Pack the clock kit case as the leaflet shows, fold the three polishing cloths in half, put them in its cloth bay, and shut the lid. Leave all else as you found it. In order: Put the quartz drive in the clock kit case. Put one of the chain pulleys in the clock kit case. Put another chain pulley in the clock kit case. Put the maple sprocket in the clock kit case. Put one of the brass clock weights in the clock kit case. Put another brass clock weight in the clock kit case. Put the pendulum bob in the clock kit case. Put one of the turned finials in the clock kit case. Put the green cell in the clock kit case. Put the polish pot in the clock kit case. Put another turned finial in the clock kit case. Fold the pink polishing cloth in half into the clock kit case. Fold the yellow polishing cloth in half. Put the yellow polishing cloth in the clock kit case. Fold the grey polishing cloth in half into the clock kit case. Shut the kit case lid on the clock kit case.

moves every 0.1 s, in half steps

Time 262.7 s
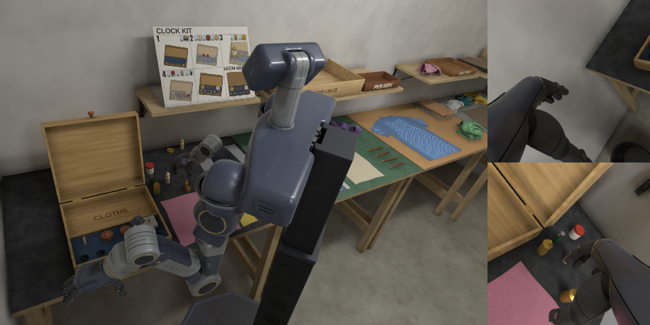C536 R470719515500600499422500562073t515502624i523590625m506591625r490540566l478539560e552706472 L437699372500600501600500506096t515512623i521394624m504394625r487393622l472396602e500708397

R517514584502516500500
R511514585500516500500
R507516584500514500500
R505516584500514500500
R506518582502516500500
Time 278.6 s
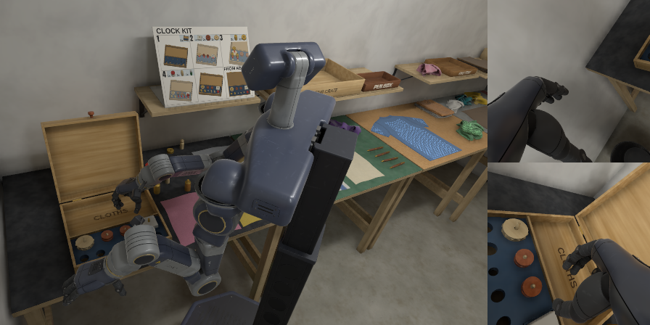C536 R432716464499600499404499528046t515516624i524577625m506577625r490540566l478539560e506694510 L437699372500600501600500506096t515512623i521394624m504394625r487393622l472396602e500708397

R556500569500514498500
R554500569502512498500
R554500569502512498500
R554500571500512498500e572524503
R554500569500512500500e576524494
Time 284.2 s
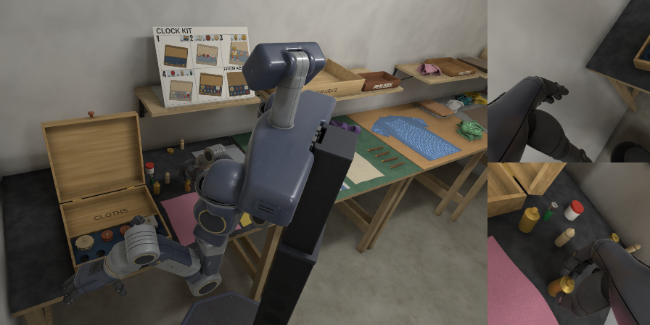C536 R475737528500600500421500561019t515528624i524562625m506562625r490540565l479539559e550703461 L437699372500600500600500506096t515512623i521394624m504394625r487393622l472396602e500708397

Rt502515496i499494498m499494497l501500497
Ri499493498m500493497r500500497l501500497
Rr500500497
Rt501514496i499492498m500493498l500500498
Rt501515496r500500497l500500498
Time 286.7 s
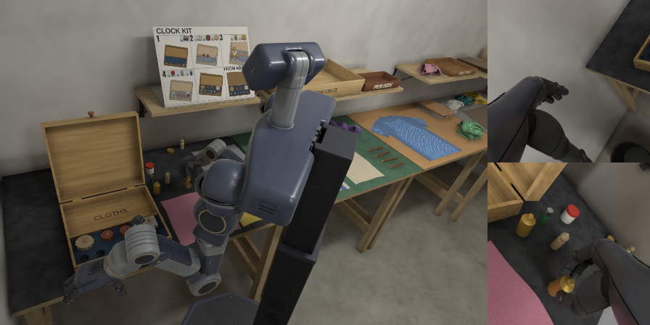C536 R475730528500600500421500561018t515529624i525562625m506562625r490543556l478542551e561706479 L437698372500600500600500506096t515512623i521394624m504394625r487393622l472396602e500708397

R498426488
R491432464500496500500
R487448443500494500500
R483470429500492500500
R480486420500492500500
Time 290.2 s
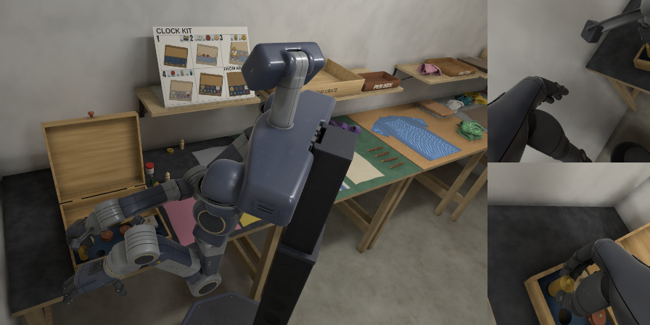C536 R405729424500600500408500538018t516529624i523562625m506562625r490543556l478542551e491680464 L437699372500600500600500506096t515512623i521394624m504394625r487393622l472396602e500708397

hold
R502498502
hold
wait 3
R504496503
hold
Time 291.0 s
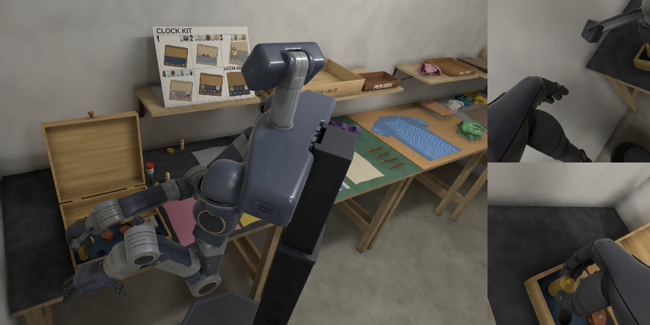C536 R404729424500600500408500538018t516529624i523562625m506562625r490543556l478542551e491680465 L437699371500600501600500506096t515512623i521394624m504394625r487393622l472396602e500708397

R504496503
Rt500519494i499489496m500492497
R502496500
hold
hold
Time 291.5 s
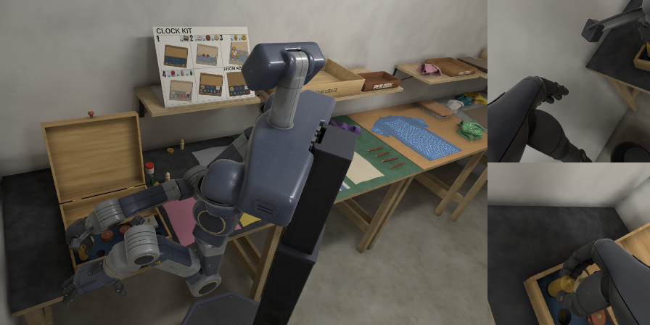C536 R404729424500600500408500538018t514529624i524561625m506562625r490543556l478542551e491680465 L437699371500600501600500506096t515512623i521394624m504394625r487393622l472396602e500708397

R504498501500500502500
R504500501497500504500
R504500503497500504500
R502504502499500504500
R502508500t503519494
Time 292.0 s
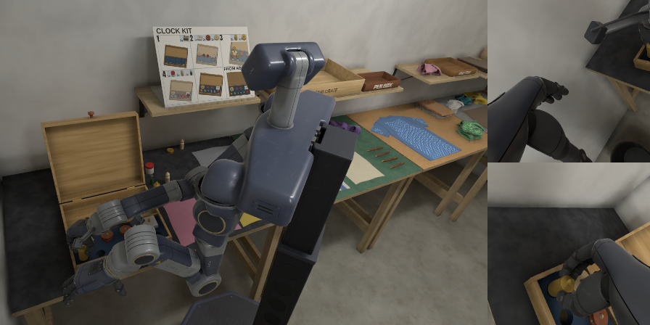C536 R404730424497600499408498538018t514529624i524561625m506562625r490543556l478542551e492682466 L437699372500600501600500506096t515512623i521394624m504394625r487393622l472396602e500708397

R504508501
R504508501
R502508500
R502508500
R502506502
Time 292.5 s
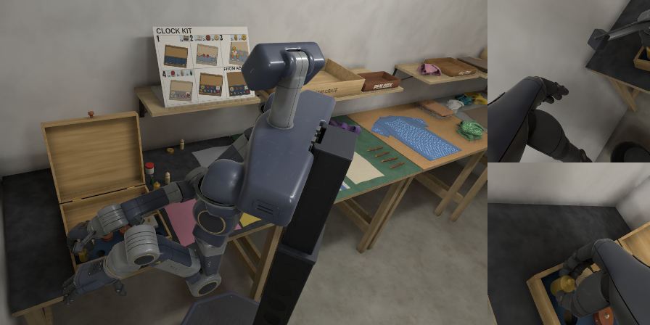C536 R404733424497600499408498538018t515529624i524561625m506562625r490543556l478542551e492682465 L437699371500600501600500506096t515512623i521394624m504394625r487393622l472396602e500708397

R502506502
R502504502
R504500501
R504498501
hold
hold
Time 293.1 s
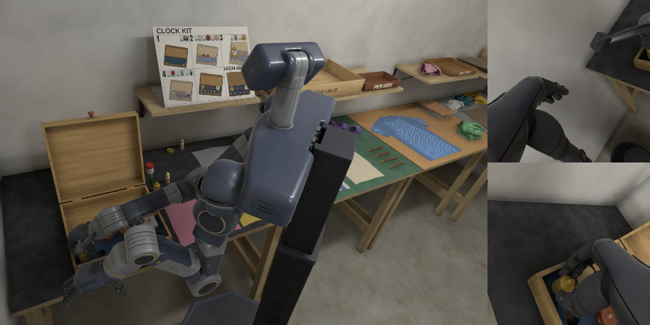C536 R405734424497600499408498538018t515529624i524561625m506562625r490543556l478542551e492682465 L437699371500600501600500506096t515512623i521394624m504394625r487393622l472396602e500708397

R502498500t502516495i498491497m500493497
Rt501507499i499496499m500497499
Rt500499500i500501500m500501500
Rt500498500i500502500m500502500
Rt500497500i500503500m500503500
Rt500497500i500504500m500504500
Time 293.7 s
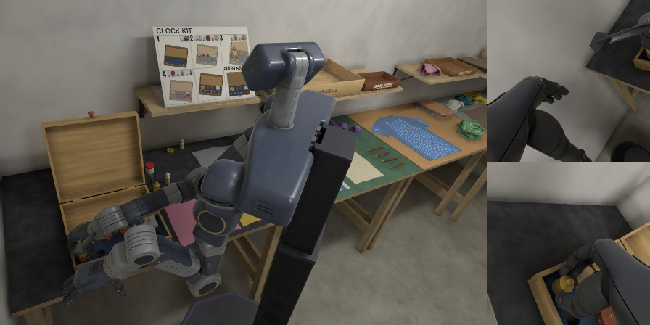C536 R404734424497600499408498538024t515526624i524564625m506565625r490543556l478542551e492682465 L437699371500600501600500506096t515512623i521394624m504394625r487393622l472396602e500708397

Ri500503500
Rt500499500i500503500m500503500r500499502l500499501
Ri500502500m500502500r500498506l501498505
Rt500501500r500498504l500498504
Rr500497504l501498506
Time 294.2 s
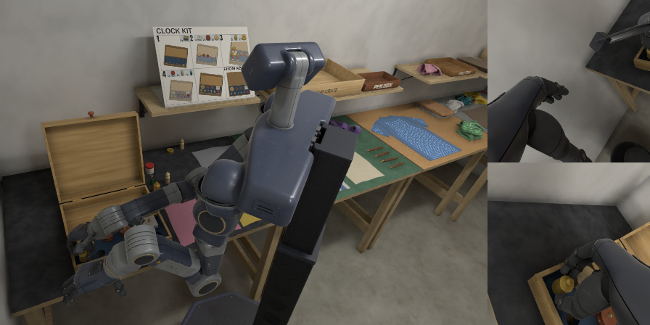C536 R404734424497600499408498538029t515524624i524568625m506569626r490541560l478540555e492682465 L437699371500600501600500506096t515512623i521394624m504394625r487393622l472396602e500708397

R502492502r500498503
R502486502r500499503l501500504
R502476500r500500502l500500502
R504466501r500500502
R504458501r500500502
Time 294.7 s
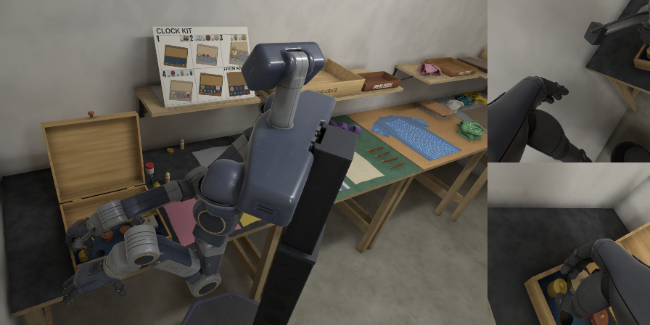C536 R405728424497600499408498538028t515525624i524568625m506569626r490539564l478539559e492682465 L437699371500600501600500506096t515512623i521394624m504394625r487393622l472396602e500708397

R502456502
R502460502i499500500r500501501
R504468501r500501501
R504480501
hold
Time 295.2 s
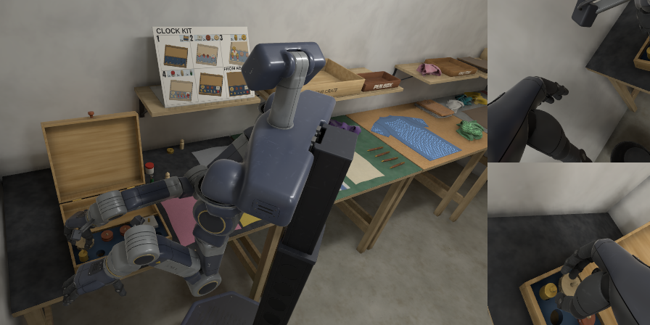C536 R405720424497600499408497538028t515525624i523568625m506569626r490540566l478539559e491681466 L437699371500600501600500506096t515512623i521394624m504394625r487393622l472396602e500708397

hold
hold
R514496514t500493500i500507500m500506500
R528492529500500498500m500507500
R542492545
R552490555500500498500
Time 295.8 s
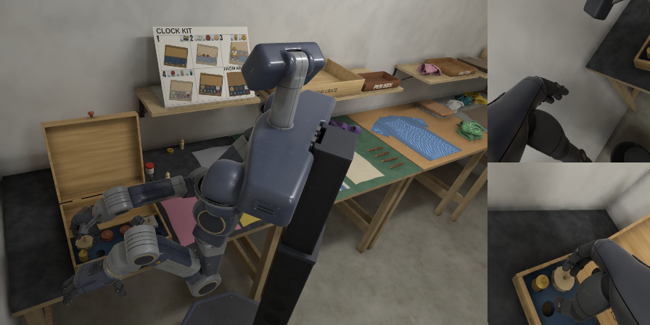C536 R410719430498600499408498538041t515519624i523575626m506575626r490540566l478539559e494686470 L437699371500600501600500506096t515512623i521394624m504394625r487393622l472396602e500708397

R559488564
R560486568500500498500
R558490572503502496500
R553492575503504496500
R547494578500508498500
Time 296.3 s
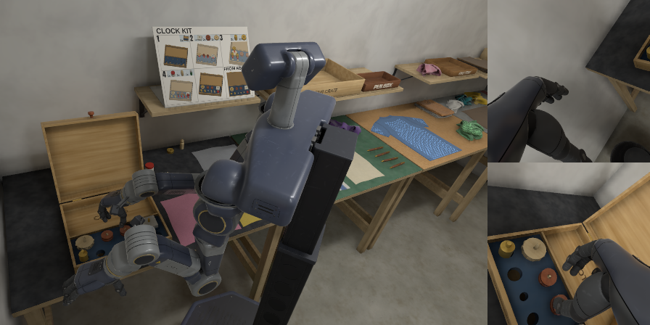C536 R425717448499600500408499539042t515518624i523575625m506576626r490540566l478539559e507698481 L437699371500600501600500506096t515512623i521394624m504394625r487393622l472396602e500708397

R542496581500514498500
R539498585500516498500
R537500585500514500500
R536500584502514500500
R536498584502514500500
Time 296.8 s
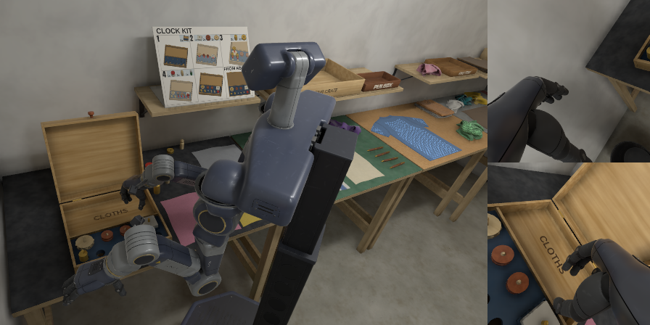C536 R435716471500600500414500551042t515518624i523575625m506576626r490540566l478539559e519704488 L437699372500600501600500506096t515512623i521394624m504394625r487393622l472396602e500708397

R536498584500514500500
R536500584500514498500
R531502586500516498500
R525504587500516500500
R517506588502518500500
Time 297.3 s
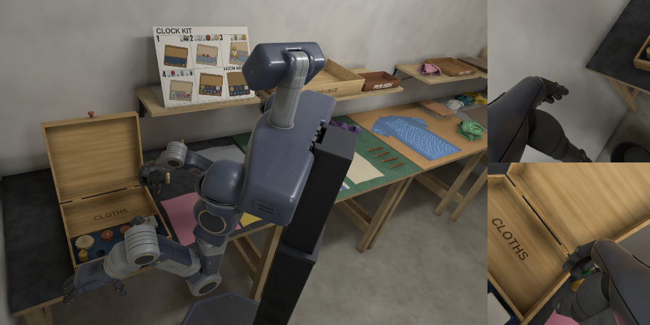C536 R443717494500600499422500563042t515518624i523575625m506576626r490540566l478539559e529707491 L437699372500600501600500506096t515512623i521394624m504394625r487393622l472396602e500708397

R511508589502520500500
R504512590500520500500
R499518585500518500500
R498528562502514500500
R500538538502508500500
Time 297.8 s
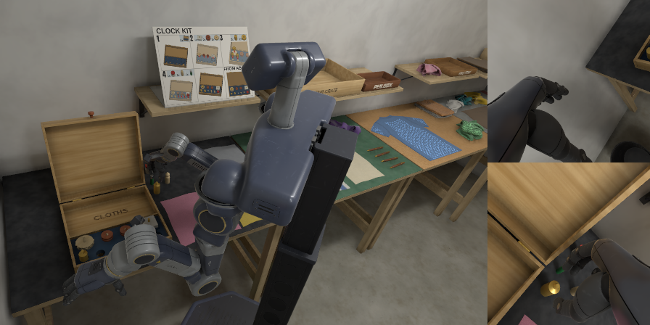C536 R444721516500600500434500575042t515518624i523575625m506576626r490540566l478539559e531707492 L437699372500600500600500506096t515512623i521394624m504394625r487393622l472396602e500708397

R502538516500504500500
R501532504
R502518500
hold
hold
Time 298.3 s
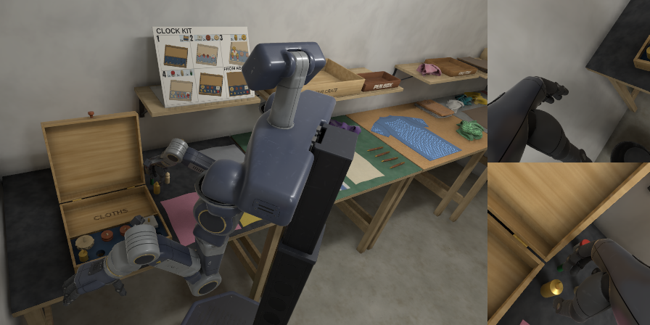C536 R444728519500600500435500576042t515518624i523575625m506576626r490540566l478539559e533708492 L437699372500600500600500506096t515512623i521394624m504394625r487393622l472396602e500708397

hold
hold
hold
R500500498
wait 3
R502508500
R502518500
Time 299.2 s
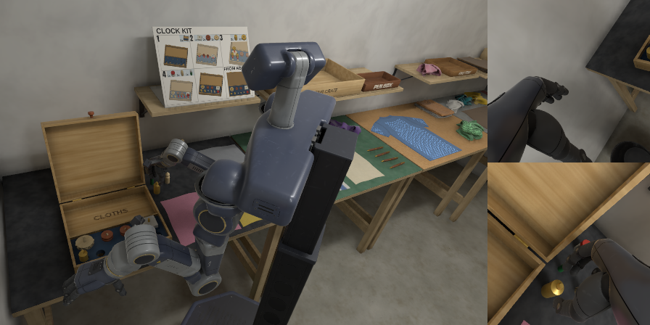C536 R444729518500600500435500576042t515518624i523575625m506576626r490540566l478539559e533708492 L437699372500600500600500506096t515512623i521394624m504394625r487393622l472396602e500708397

R502528500
R502530500
R502526500
R502518500
hold
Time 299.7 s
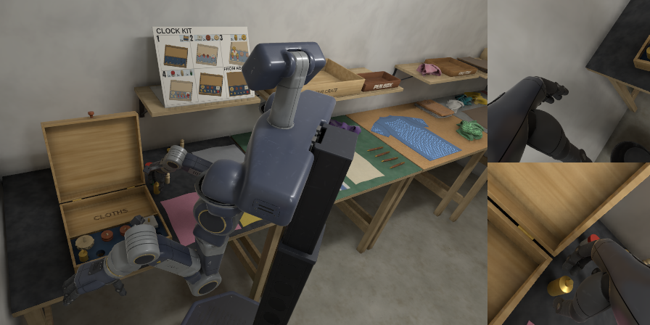C536 R444736519500600500435500576042t515518624i523575625m506576626r490540566l478539559e536708491 L437699372500600500600500506096t515512623i521394624m504394625r487393622l472396602e500708397

R502502500
hold
hold
Rt500505500i500496500m500495500
Rt500506500i500495500
